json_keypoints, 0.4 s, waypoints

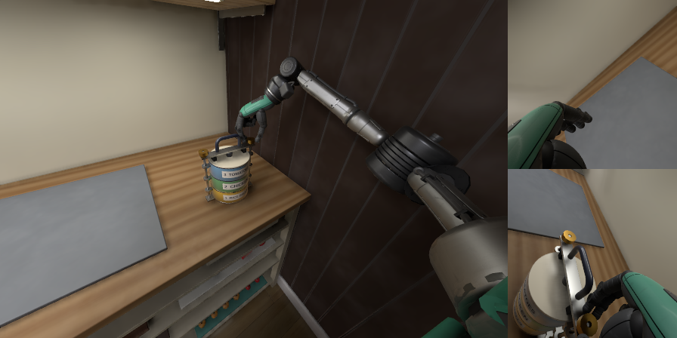R 636 -228 201, 0 0 -100, 46 89 0, 24, tips 15 26 124, 24 66 126, 7 65 126, -10 40 66, -21 39 59. L 418 331 313, 0 0 -100, -98 -17 0, 96, tips 15 12 123, 21 -106 124, 4 -106 125, -13 -107 122, -28 -104 102. Base. Camera 150 -33 461, 74 -32 -59, -36 -93 5
{"right": {"points": [636.5, -228.0, 321.5, 626.0, -248.1, 201.6, 646.3, -208.7, 201.4], "thumb": [15.1, 26.0, 124.2], "index": [23.6, 65.7, 125.6], "middle": [6.6, 65.1, 125.7], "ring": [-9.8, 40.3, 65.7], "little": [-21.4, 39.2, 59.4]}, "left": {"points": [418.6, 331.0, 433.1, 361.4, 321.3, 313.1, 475.6, 341.5, 313.1], "thumb": [15.1, 12.0, 123.1], "index": [21.1, -105.7, 124.2], "middle": [4.0, -106.2, 125.3], "ring": [-12.5, -106.9, 121.6], "little": [-28.1, -104.5, 102.2]}, "base": [0.0, 0.0, 0.000]}

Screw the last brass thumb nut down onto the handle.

{"right": {"points": [636.5, -229.1, 321.1, 624.7, -237.5, 201.2, 647.3, -221.1, 201.0], "thumb": [15.8, 30.0, 123.3], "index": [23.9, 61.8, 124.9], "middle": [5.8, 61.5, 124.1], "ring": [-9.9, 39.6, 65.5], "little": [-21.2, 39.2, 59.3]}, "left": {"points": [418.3, 331.2, 433.2, 361.1, 321.4, 313.2, 475.4, 341.4, 313.2]}}
